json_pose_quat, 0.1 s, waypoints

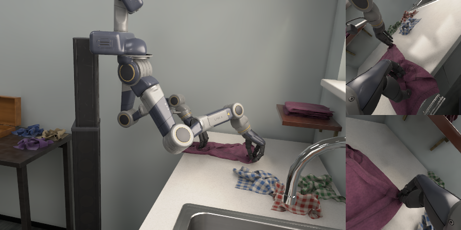R 599 -208 938, -2 1 -100, 99 -17 -2, 0, tips 14 44 124, 22 49 125, 3 49 126, -12 47 121, -28 49 109. L 386 -25 929, 5 -4 -100, -71 70 -6, 44, tips 15 -17 124, 21 -76 125, 4 -76 125, -13 -76 122, -27 -79 109. Base. Camera 12 -1367 1442, 18 95 -25, 98 -18 5
{"right": {"position": [0.599, -0.208, 0.938], "rotation": [0.010, -0.764, -0.646, 0.003], "gripper": 0.000, "thumb": [0.014, 0.044, 0.124], "index": [0.022, 0.049, 0.125], "middle": [0.003, 0.049, 0.126], "ring": [-0.012, 0.047, 0.121], "little": [-0.028, 0.049, 0.109]}, "left": {"position": [0.386, -0.025, 0.929], "rotation": [0.014, -0.386, 0.922, -0.027], "gripper": 0.044, "thumb": [0.015, -0.017, 0.124], "index": [0.021, -0.076, 0.125], "middle": [0.004, -0.076, 0.125], "ring": [-0.013, -0.076, 0.122], "little": [-0.027, -0.079, 0.109]}, "base": [0.000, 0.000, 0.000]}

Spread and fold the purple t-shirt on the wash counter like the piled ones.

{"right": {"position": [0.601, -0.209, 0.935], "rotation": [0.026, -0.763, -0.645, 0.020], "thumb": [0.020, 0.081, 0.101], "index": [0.018, 0.026, 0.113], "middle": [0.006, 0.036, 0.119], "ring": [-0.012, 0.048, 0.121]}, "left": {"position": [0.386, -0.025, 0.926], "rotation": [0.012, -0.384, 0.923, -0.023], "gripper": 0.043, "thumb": [0.015, -0.018, 0.124], "index": [0.021, -0.076, 0.126], "ring": [-0.013, -0.077, 0.122]}}
